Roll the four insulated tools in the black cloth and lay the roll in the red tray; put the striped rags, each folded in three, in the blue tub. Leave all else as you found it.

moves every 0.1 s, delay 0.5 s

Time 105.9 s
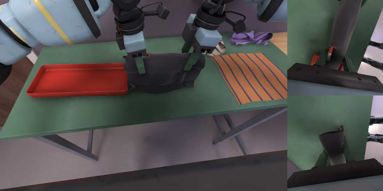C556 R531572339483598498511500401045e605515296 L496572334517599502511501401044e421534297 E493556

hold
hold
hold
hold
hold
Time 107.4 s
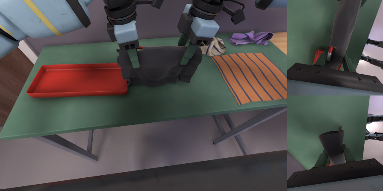C556 R527567339483598498511500401045e601511297 L493567335517599502510500401044e418532296 E493556

hold
hold
hold
hold
hold
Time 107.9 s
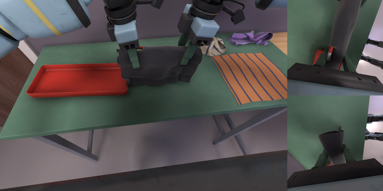C556 R527567339483598498511500401045e601511297 L493567335517599502510500401044e418532296 E493556

hold
hold
hold
hold
hold
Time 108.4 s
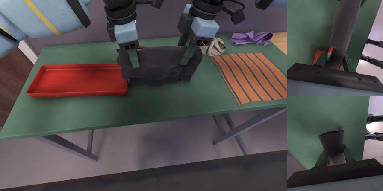C556 R527567339483598498511500401045e601511297 L493567335517599502510500401044e418532296 E493556

hold
hold
hold
hold
hold
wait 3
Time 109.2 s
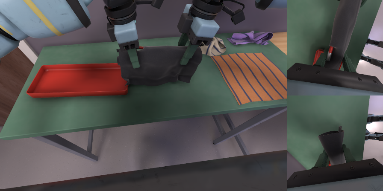C556 R527567339483598498511500401045e601511297 L493567335517599502510500401044e418532296 E493556

hold
hold
R496497500501500500500 L496496501
R490494501 L490493502501499500500
R482489502502500500500 L482488503502499500500
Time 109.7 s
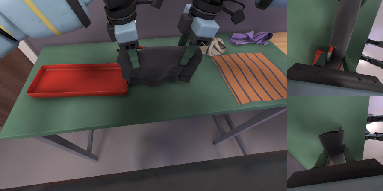C556 R527567339483598498511500401045e601511297 L493567335517599502510500401044e418532296 E493556

R476487502502500500500 L476486504502499500500
R471488502503500500500 L471487504502499500500
R468491502503500500500 L468491504503500500500e476495492
R467495502503500501500e474492507 L467494504503500500500e474497490
R467497502503500501505 L467497504502500500505e476499490
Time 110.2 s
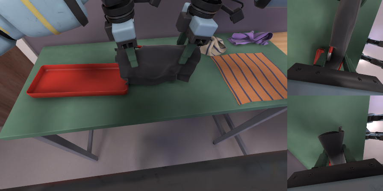C556 R525566339483598499511501401045e600510298 L491566335517599503510501401044e417531296 E493556

R467498503503501501505 L467498503502501500505
R470499503503501500500 L470500503502501500505
R481499502502501500500 L482500502502501500505
L494500500501501500505
L500500500500500501505
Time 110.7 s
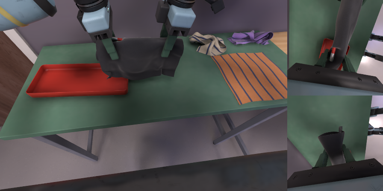C556 R510561341483598503510505401042e588506302 L476560337517598507510506401039e405529292 E493556

R501499500500500501500 L501500500500500501505
L500500500500500500505
L500500500500500500505
L500500500500500500505
L500500500500500500505
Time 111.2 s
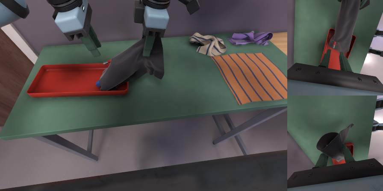C556 R498560342483598507509509401042e578505304 L464560339517598510508509401028e396530288 E493556

L500500500500500500505
L500500500500500500505
L500500500500500500505
L500500500500500500505
L500500500500500500505
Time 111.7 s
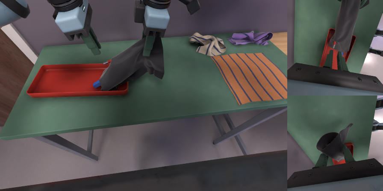C556 R498560342482598507509509401042e578505304 L464560339516598510508509401014e396530288 E493556

L500500500500500500505
L500500500500500500490
hold
L500500499500500499509
L498501497500500497500
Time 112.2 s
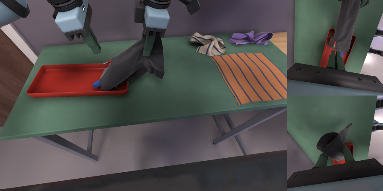C556 R498560342482598507509509401042e578505304 L464560339516598510508509401003e396530288 E493556

L495502495499500495520
L492502492499500491500
L490503490499499488523
L490505488499499486500
L493507488499500485518
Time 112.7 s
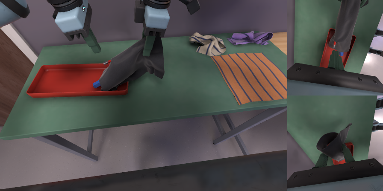C556 R498560342482598507509509401042e578505304 L464560339517598510508509401006e396530288 E493556

L497512488499500486500
L501516488499500487507
L505517489499500489500
L506515492499500491503
L505512494499500493500
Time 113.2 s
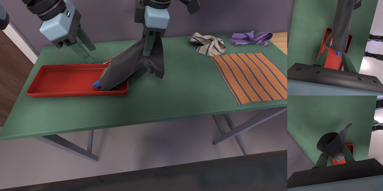C556 R498560342482598507509509401042e578505304 L460562334534594509511505401045e386536282 E493556

L503507496
L501503498500500498500
hold
hold
hold
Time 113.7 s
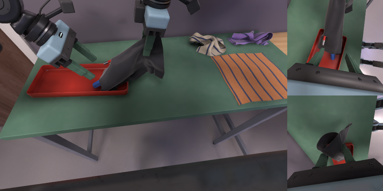C556 R498560342482598507509509401042e578505304 L460569328554584507511501401068e378547274 E493556

L501502500
L502504501
L504507501
L505509501e502500502
L506510500
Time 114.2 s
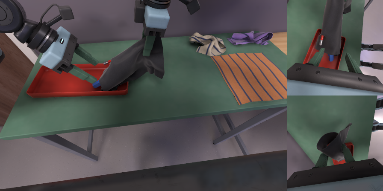C556 R498560342482598507509509401042e578505304 L461571327557582507511500401068e377549272 E493556

L506510501500500500497
L507510501
L506510501
L506510501
L506510501
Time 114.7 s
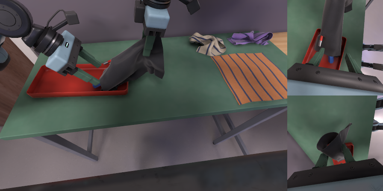C556 R498560342482598507509509401042e578505304 L463574328557582506511500401068e377550273 E493556

L506510501
L506510501500500500497
L504507501
L503504501500500500494
L502503502
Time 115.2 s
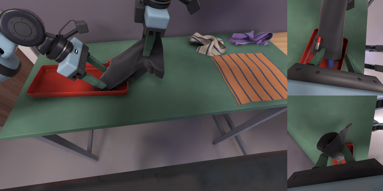C556 R498560342482598507509509401042e578505304 L466580328557582506511500401065e379552274 E493556

L501503502500500501494
L501503502
L501502502500500500494
L501502502
L500502502500500500494
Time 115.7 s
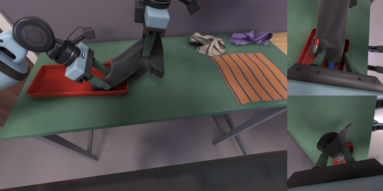C556 R498560342482598507509509401042e578505304 L469583329557582506511500401055e381555275 E493556

L500502502
L500501501500500500494
hold
L500500500500500500494
hold
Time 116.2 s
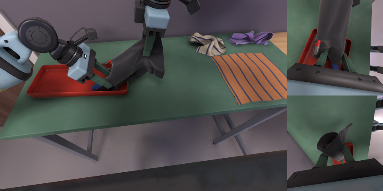C556 R498560342482598507509509401042e578505304 L469585330557582506511500401038e382555276 E493556

L500500500500500500494
hold
L500500500500500500494
hold
hold
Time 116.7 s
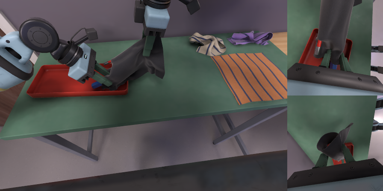C556 R498560342482598507509509401042e578505304 L469585330557582506511500401027e382555276 E493556

hold
R500502500500500502500 L499500500500500501500
R500504500499500503500 L497500500500500503500
R501507500498499505500 L495499500499500505500
R501510499498498507500 L494498500499500507500
R502512499498498508500 L492497501499500508500
R502511499497499508500 L492496501499500509500
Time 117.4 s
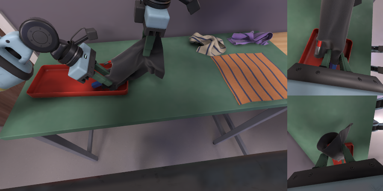C556 R498560342482598507509509401042e578505304 L469585331557582506511500401026e382555276 E493556

R501508500497499508500 L492492501499500509500
R500506500497498508495 L493490501499500509500
R500503500498499506500 L495491501499500507500
R500501500499500503495
L499499500
